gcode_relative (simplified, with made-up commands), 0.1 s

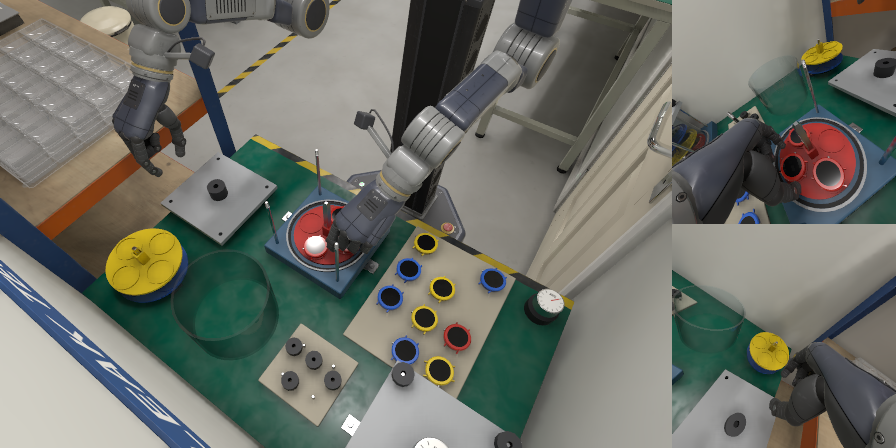R 562 -204 172, 0 9 -100, 100 0 0, 22, tips 15 21 124, 15 72 126, 7 44 74, -10 40 66, -21 39 59. L 463 100 68, -4 -20 -98, -98 18 0, 36, tips 15 -12 124, 15 -82 126, 6 -44 74, -10 -41 65, -21 -39 58. Base. Camera 783 305 691, -44 -32 -84, -56 83 -2

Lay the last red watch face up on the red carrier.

T1 G91 G1 X0.0 Y0.0 Z0.0 A0.0 B0.0 C0.0 S21.9
T2 G91 G1 X-0.4 Y0.2 Z18.0 A0.0 B0.0 C0.0 S36.5
T2 M100 (little) -0.4 0.1 1.1
